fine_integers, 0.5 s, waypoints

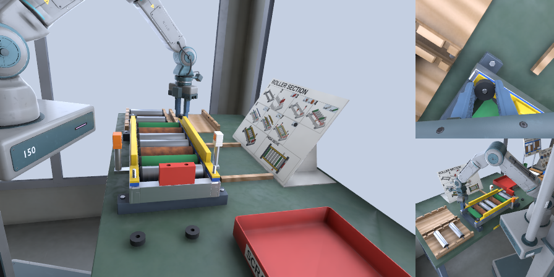R 412 429 95, 0 0 -100, 88 -48 0, 29. Base. Camera 601 -544 367, -7 94 -34, 99 11 9
41160,42940,9496,-27002,-16046,-66,2925,0,0,0

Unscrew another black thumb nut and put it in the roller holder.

41120,42874,9529,-26989,-16048,-64,2074,4,2,-5
